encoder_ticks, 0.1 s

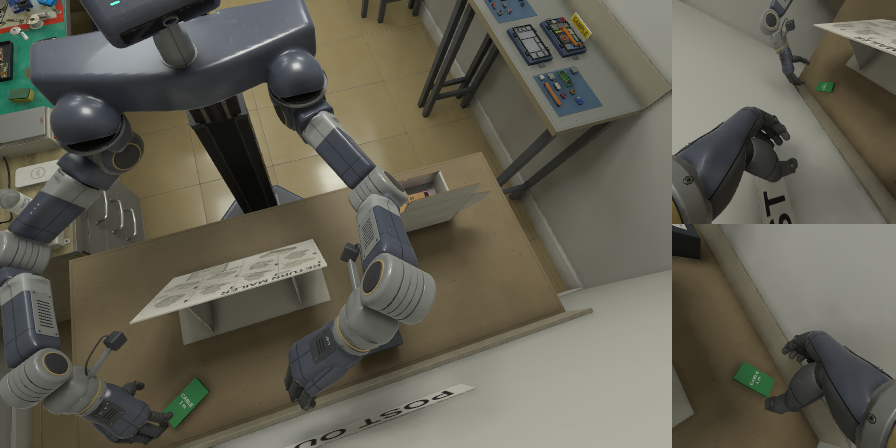R joints 51 79 -69 75 80 -70 -12, 607 -264 177, 0 0 -100, 85 52 0, 75, tips 15 2 125, 21 92 126, 4 92 125, -12 93 122, -27 94 108. L joints 15 98 -35 44 78 -96 -69, 645 101 400, 42 0 -91, 1 100 0, 30, tips 16 -24 125, 21 -69 125, 4 -69 126, -13 -70 121, -27 -72 109. Torso joints 590. Base. Camera 610 116 983, -33 13 -94, 29 96 3
2624,2944,1261,2898,2964,1249,1908,75,15,2,125,21,92,126,4,92,125,-12,93,122,-27,94,108,2214,3164,1647,2551,2937,957,1266,30,16,-24,125,21,-69,125,4,-69,126,-13,-70,121,-27,-72,109,590,0,0,2048

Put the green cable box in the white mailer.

2608,2888,1230,2865,2928,1306,1880,76,15,1,125,21,92,126,4,92,125,-13,93,122,-27,94,108,2213,3165,1647,2548,2938,957,1265,31,16,-24,125,22,-69,125,4,-69,125,-13,-69,121,-28,-72,109,589,0,0,2048
